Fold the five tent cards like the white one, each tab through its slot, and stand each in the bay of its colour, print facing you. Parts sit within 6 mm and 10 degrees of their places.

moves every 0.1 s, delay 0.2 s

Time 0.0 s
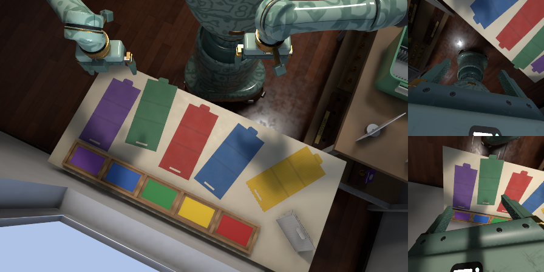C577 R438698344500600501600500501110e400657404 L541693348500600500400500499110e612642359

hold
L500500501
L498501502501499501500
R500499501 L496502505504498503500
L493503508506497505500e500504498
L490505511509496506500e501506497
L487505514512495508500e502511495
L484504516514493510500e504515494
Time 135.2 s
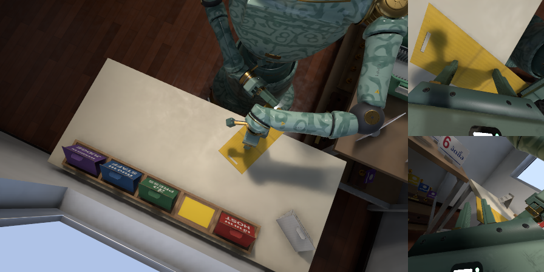C577 R570761343569499428465412467024e510749450 L544764313500600500535500594079e616700311

R496504497479500522500e507500499
R491503492485500515500
R487501485492500508500
R486500482
R488500484
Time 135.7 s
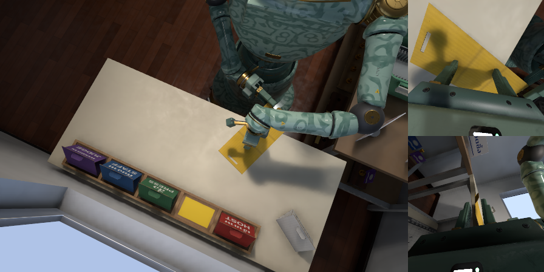C577 R566763340569499428499400501024e512750448 L544764313500600500535500594079e616700311

R491500489
R495500495
hold
hold
R500499500500500500476 L502484503499500500510
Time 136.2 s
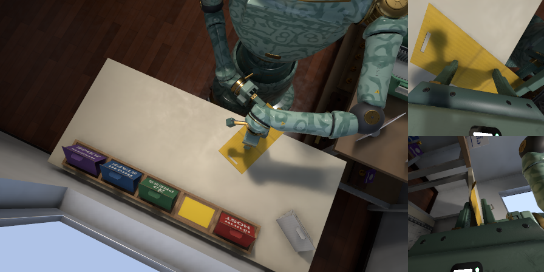C577 R562763335569499428499400501024e509752444 L544764313500600500535500594079e616700311

L503464505499500501500
L504447507498500501500
R501499501 L505439508497499501500
R501492502497500502500 L505436509497499501500
R502482502493499505500 L505436509497500501500
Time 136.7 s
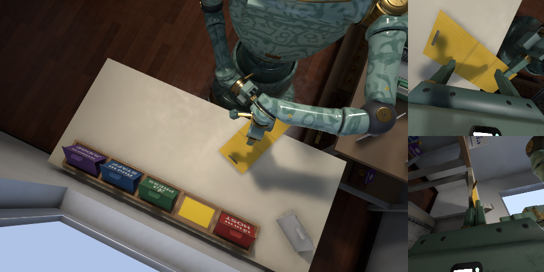C577 R562763334569499428499400501001e509752444 L546744316498600496535504594089e618685308

R504468503489498508500e497500502 L505435509497500500500
R504456504484497510500e496500500 L505436510497500500500
R501448502477496514500e490502493 L505436511497500501500
R497447498471495518500e483505482 L506436512496500502500
R489458492468494520500e475507472 L508437513494499502500
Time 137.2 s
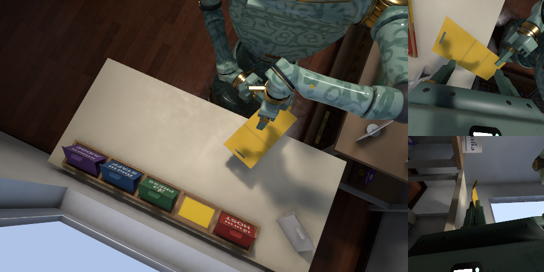C577 R563747336572494431513403522001e508752444 L548713321497600491535510593089e620664309

R481471486467494521500e470506465 L509439515491499503500
R476482481467494521500e470504462 L510448519487499504500
R474489479468494521500e473501462 L512459522484499505500
R471493477468495520500e477499462 L511471519486500505500
R469496476467495520500e480497462 L509481514489500504500
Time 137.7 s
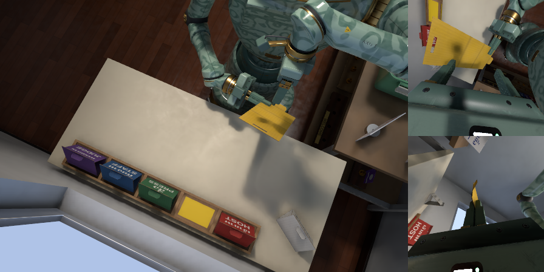C577 R553729328584487448540450577001e491754425 L554680331490595470531532589089e627634321

R469499474467495521500e482495461 L504491507494499502500
R469501475468495521500e484492461 L501497503
R472501477471495519500 L500500501500500500500
R476501481475496516500
R482501485481497513500
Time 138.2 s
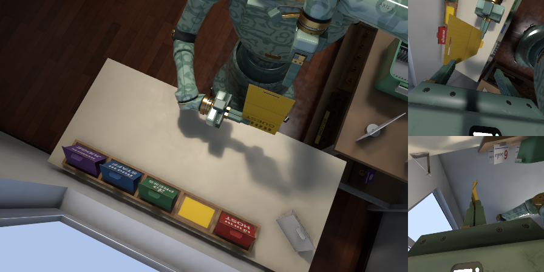C577 R537729314593494463537519591001e482751404 L556676334486591460529542586089e629628326

R488500490487498509500
R494500495494499504500
R498500499498500501500
hold
hold
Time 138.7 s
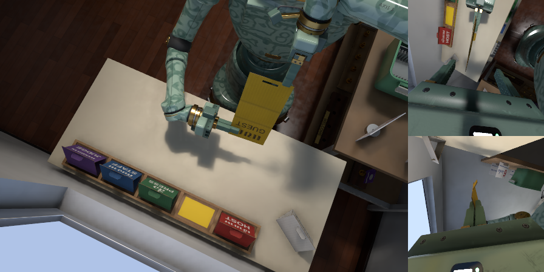C577 R531729309595500467530543585001e479748397 L556676334486591460530542586089e629629326

L499500492501501500460
L497501484502502500460
L496505483501502500460
L496508486500501500474
L496509491
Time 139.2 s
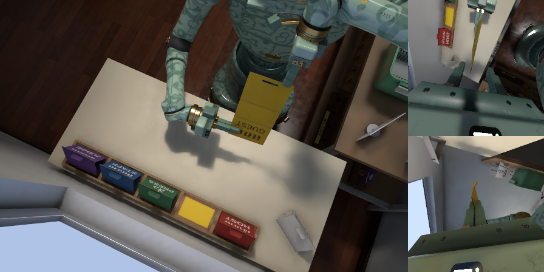C577 R531729309594500467530543585001e479748397 L555677329485591462532541586048e630632323

L498508495
L499504498
L500501500
hold
hold
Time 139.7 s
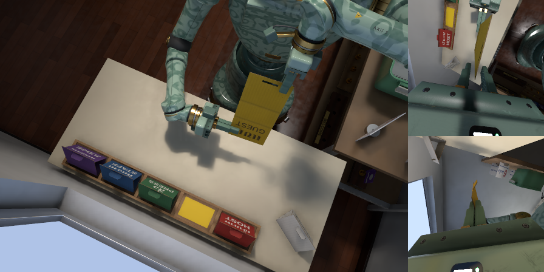C577 R531729309594500467530543585001e479748397 L554680326485591462532541586024e629635320

L500500500500500500476
hold
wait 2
R500499500502500500500 L500499500
R500499500508500498500 L499497495
R501499500516500495500 L497494489
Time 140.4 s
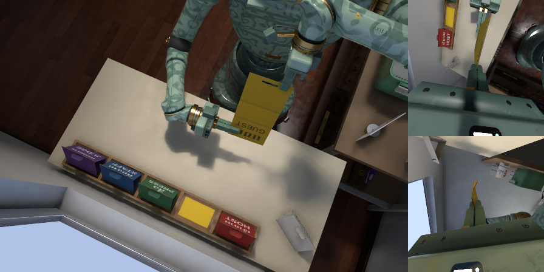C577 R531729309594499467530542585001e479748397 L554680326485591462531541586001e629635320

R500499500526500491500 L494493482499500499500
R500498500534500488500 L491494476
R499498499537500488500 L491497473498500500500
R500497499537500488500 L491500473
R500497499538500487500 L492504473e492516491
